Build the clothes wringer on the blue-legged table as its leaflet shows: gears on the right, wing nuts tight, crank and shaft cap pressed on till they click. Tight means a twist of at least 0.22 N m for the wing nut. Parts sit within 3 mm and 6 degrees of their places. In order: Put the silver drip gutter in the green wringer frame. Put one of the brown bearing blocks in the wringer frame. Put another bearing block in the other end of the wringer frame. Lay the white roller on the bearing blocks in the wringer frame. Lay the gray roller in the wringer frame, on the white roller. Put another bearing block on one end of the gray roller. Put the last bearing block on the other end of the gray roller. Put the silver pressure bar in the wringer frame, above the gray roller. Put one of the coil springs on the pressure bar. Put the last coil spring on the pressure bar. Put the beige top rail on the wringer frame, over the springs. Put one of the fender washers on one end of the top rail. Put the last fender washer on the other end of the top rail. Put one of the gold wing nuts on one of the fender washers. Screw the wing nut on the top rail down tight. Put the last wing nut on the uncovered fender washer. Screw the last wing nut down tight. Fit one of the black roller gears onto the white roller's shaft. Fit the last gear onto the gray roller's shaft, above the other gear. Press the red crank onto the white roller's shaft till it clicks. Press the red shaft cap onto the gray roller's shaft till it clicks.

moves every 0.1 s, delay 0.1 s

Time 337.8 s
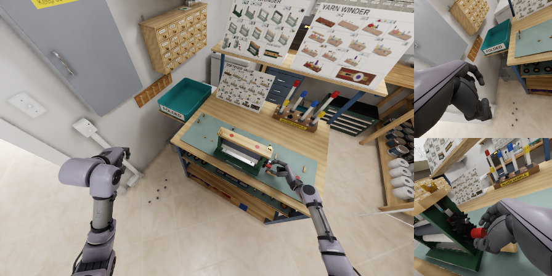C555 R593689328421541546551500586034t515522624i523571625m505571625r489540562l473538556e600643210 L411640312497600504513504401018t516476608i523431610m505456574r489460566l473462560e413647225 E500555

Ri500499500r500500503l500500502
R502499499l500500501
R510495494l500500501
R520490489
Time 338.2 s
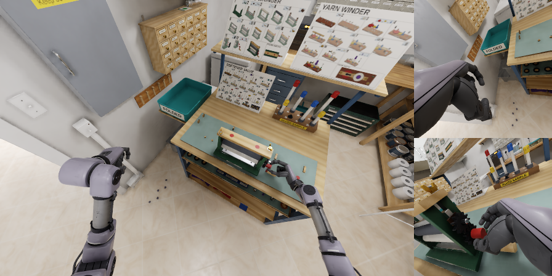C555 R594689328421541546551500586034t515522624i523571625m505572626r489540566l473538559e601643210 L411640312497600504513504401018t516476608i523431610m505456574r489460566l473462560e413647225 E500555

R528489486499498497500
R531490487498497492500
R528494491497495488500
R522499495496493485500
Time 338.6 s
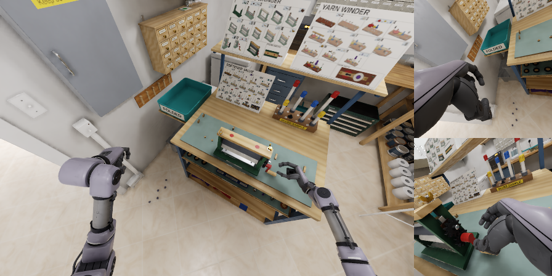C555 R606685322424548543549498587034t515522624i523571625m505571626r489540566l473538559e610637206 L411640312497600504513504401018t516476608i523431610m505456574r489460566l473462560e413647225 E500555

R519501498495493484500
R519502498495493484500
R519502498495493483500
R519502498496493483500
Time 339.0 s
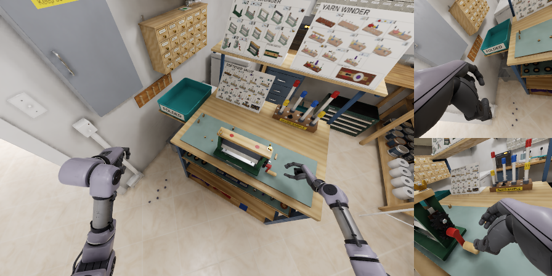C555 R614686320433567532538495592034t515522624i523571625m505571626r489540566l473538559e614633207 L411640312497600504513504401018t516476608i523431610m505456574r489460566l473462560e413647225 E500555

R519502498496493483500
R518503498495493484500
R518503498495493483500
R518502498496493483500
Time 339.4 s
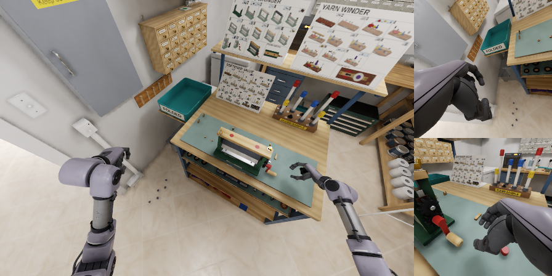C555 R623688319448583521527493596034t515522624i523571625m505571626r489540566l473538559e615632210 L411640312497600504513504401018t516476608i523431610m505456574r489460566l473462560e413647225 E500555

R518503498496493483500
R518503498495494484500
R518503498495494483500
R517503498495493483500
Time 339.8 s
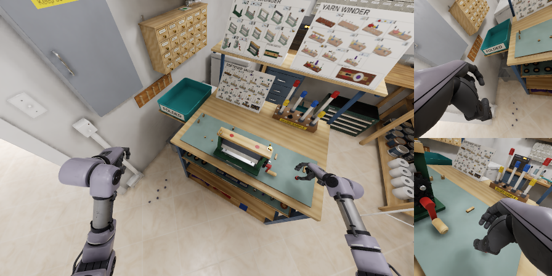C555 R631689318468594511516494599034t515522624i523571625m505571626r489540566l473538559e615631213 L411640312497600504513504401018t516476608i523431610m505456574r489460566l473462560e413647225 E500555

R517504498495493483500
R517504498496493484500
R516503498496494485500
R513503498496495487500
